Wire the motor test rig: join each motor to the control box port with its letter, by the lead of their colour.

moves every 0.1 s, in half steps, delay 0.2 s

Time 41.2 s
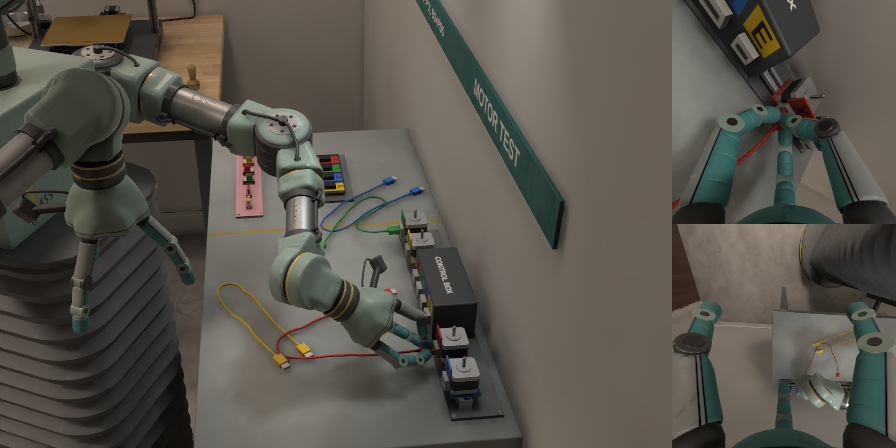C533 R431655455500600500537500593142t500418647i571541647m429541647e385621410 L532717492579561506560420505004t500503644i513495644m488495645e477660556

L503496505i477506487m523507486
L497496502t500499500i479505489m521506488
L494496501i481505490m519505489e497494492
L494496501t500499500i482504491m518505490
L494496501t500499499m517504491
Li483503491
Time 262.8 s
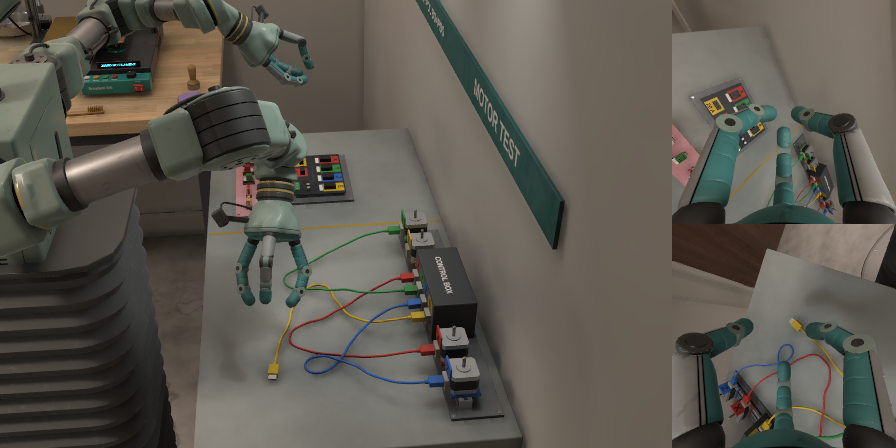C533 R472700504494575434504566575064t500453647i532518647m468518647e464620487 L483667648573564522562424519021t500518647i516491647m484491646e383644674

R499538494t500512500i495497500m505497500e506550515
R499518492t500512500i497498500m503498500
R497508494500500500500t500502499i494497498m506497498
Rt500508497i486492494m514492494
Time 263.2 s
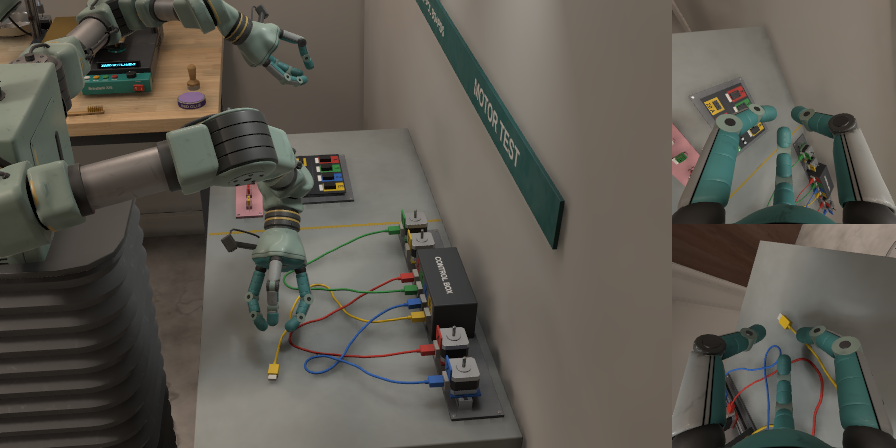C533 R474715506494564424506576564037t500470647i521512647m479513647e465632497 L483667647573564522562424519021t500518647i516491647m484491646e383644674

Rt500503499i497498499m503498499
Rt500511497i491494495m509494495
R498498496t500499502i507504503m493504503
Rt500499502
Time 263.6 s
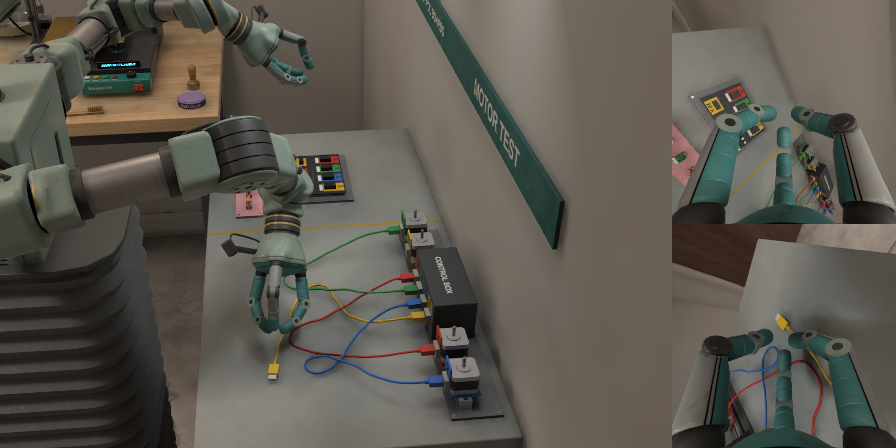C533 R474716506494564424505577564016t500478645i511507644m489507644e465634497 L483667647573564522562423519021t500518647i516491647m484491646e383644674

hold
hold
hold
R498496496
